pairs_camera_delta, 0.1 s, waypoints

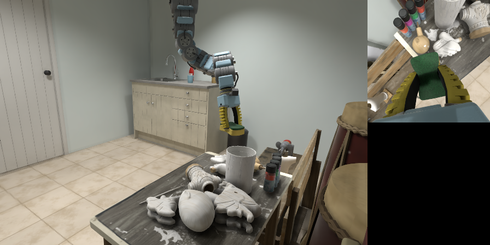R 204 18 929, 13 99 -5, -91 10 -40, 42. Base. Camera 1150, 2 -97 -26

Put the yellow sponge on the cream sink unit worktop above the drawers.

position x=+58 y=-33 z=-15 rotation rx=+0.1 ry=+2.3 rz=+0.7 grip=-4 | base forward=+0 left=+0 turn_left=+0.0
